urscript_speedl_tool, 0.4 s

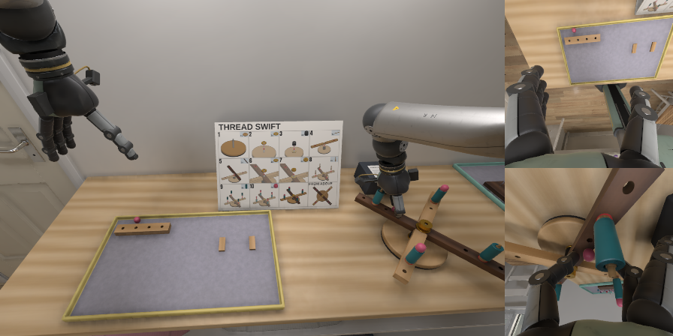R 432 521 445, 38 92 -12, 22 4 97, 28, tips 0 -24 145, 23 100 131, 0 22 147, -23 103 129. L -316 259 369, 0 100 0, 99 0 -11, 126, tips 0 76 145, 23 -74 147, 0 -74 147, -23 -74 147. Base. Camera 613, 0 64 77, 100 0 0

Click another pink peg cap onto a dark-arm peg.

speedl(in_tool([0.002, 0.001, 0.008, 0.00, 0.00, 0.00]), a=5) # right
rq_move(217) # right
set_thumb([0.000, 0.010, 0.000]) # right
set_index([0.000, 0.000, 0.000]) # right
set_middle([0.000, -0.014, 0.002]) # right
set_ring([0.000, 0.000, 0.000]) # right
speedl(in_tool([0.000, 0.000, 0.000, 0.00, 0.00, 0.00]), a=5) # left
rq_move(0) # left
set_thumb([0.000, 0.000, 0.000]) # left
set_index([0.000, 0.000, 0.000]) # left
set_middle([0.000, 0.000, 0.000]) # left
set_ring([0.000, 0.000, 0.000]) # left
set_base([0.000, 0.000, 0.000])
